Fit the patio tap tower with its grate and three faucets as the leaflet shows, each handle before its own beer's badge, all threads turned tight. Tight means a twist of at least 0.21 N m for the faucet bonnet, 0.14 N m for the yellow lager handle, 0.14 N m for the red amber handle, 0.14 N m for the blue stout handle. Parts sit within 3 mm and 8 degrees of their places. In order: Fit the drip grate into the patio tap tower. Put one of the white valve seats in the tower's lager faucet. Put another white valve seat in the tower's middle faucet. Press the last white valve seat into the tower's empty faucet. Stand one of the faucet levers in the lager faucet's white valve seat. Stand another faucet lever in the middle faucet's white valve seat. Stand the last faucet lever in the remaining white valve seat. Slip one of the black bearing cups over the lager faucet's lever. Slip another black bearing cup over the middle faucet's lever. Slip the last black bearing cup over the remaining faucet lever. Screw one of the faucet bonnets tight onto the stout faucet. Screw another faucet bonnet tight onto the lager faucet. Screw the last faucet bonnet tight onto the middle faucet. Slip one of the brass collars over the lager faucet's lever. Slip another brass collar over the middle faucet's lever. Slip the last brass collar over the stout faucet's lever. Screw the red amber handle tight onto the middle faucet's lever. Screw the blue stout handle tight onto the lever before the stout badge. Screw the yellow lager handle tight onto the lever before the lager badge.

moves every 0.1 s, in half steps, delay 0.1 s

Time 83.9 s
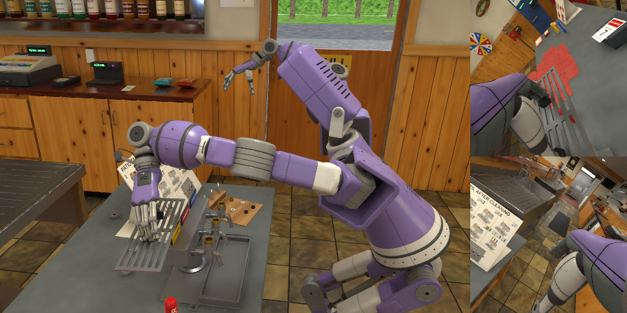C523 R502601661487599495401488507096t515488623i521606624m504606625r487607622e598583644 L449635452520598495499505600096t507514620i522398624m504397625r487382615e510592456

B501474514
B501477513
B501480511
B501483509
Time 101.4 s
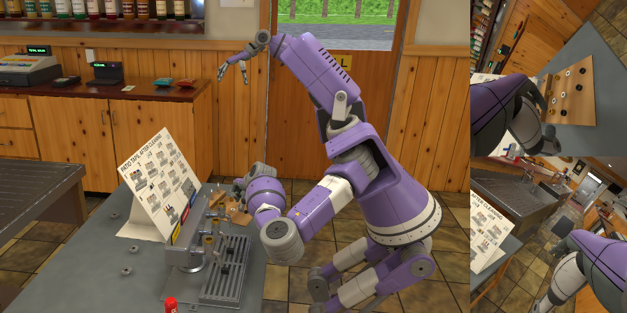C523 R495593671488599495401488501096t515488623i521606624m504606625r487607622e591580662 L500679551464593501522509403017t517476606i517432608m506456575r490460566e527648454

L485526578519446469500t500499499i500502499
L485526565521448470500t501499500i500499500
L488526546520456477500m500500501
L493524530516468484500
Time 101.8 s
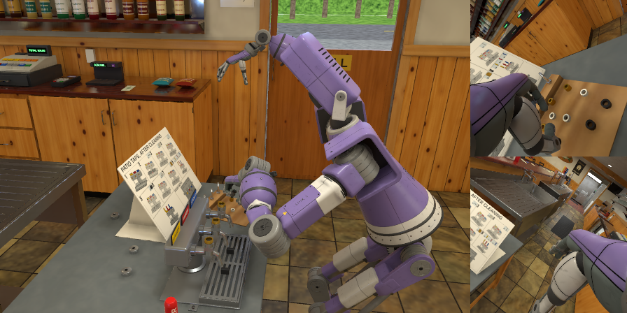C523 R495593671488599495401488501096t515488623i521606624m504606625r487607622e591580662 L497684568485599503557511419013t517473606i517434607m506456574r490460566e523658474

L498516517509482491500
hold
hold
hold
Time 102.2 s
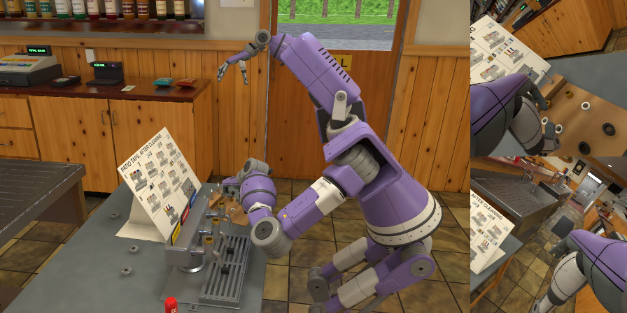C523 R495593671488599494401488501096t515488623i521606624m504606625r487607622e590580662 L497687572492599508570512430013t518473606i517433608m506457575r490460566e525663478

L496518498
L494534499502498501500
L495546497
L496544498499498502500
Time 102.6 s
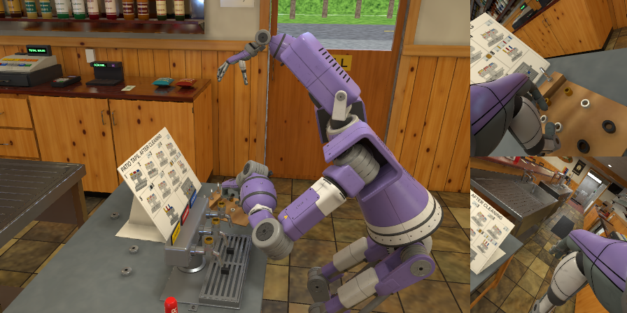C523 R495593671488599494401488501096t515488623i521606624m504606625r487607622e591580662 L496691572492599509570512430013t518473606i517433608m506457575r490460566e526664478

L498540499
L499526502
L500516500
hold
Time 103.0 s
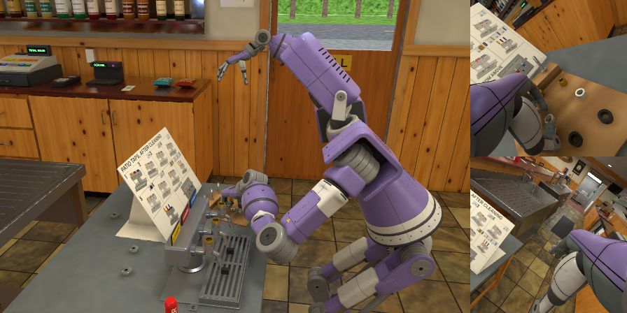C523 R495593671488599494401488501096t515488623i521606624m504606625r487607622e590580662 L495698572491599508571512430013t518473606i517433608m506457575r490460566e529667477

hold
Lt500501501
Lt500498501i500503500
Lt500496501i500505500
hold
Lt500497501i500505500
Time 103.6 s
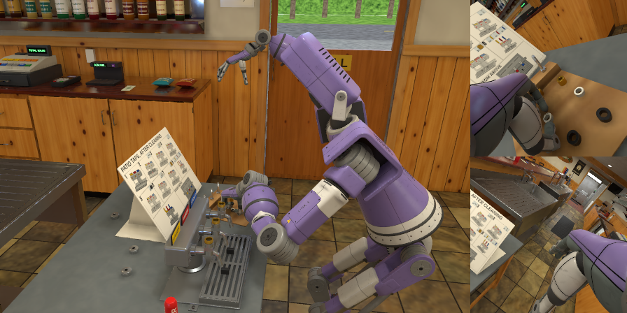C523 R496593671488599494401488501096t515488623i521606624m504606625r487607622e591580662 L496699572491599508571512430011t517471606i518435608m506457575r490460566e529667477

Lt500498500i500505500
Lt500498500i500505500
Lt500498500i500505500
Lt501500500i500502499m500500499
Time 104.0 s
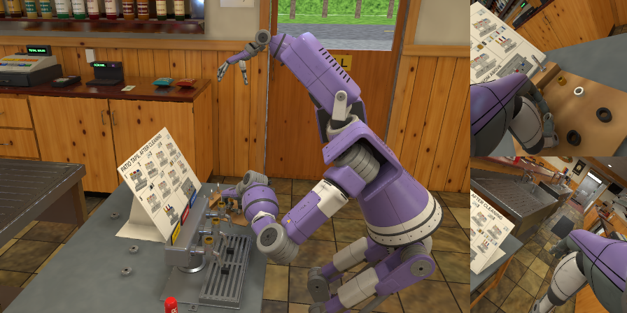C523 R495593671488599494401488501096t515488623i521606624m504606625r487607622e590580662 L496699572491599508571512430005t517468606i518441608m506457575r490460566e529667477

Lt501498499i501503497m500500497r500499498
Lr500500497
Lt500496499i501505498m500500497
L500498500t500497499m500500497r500500497
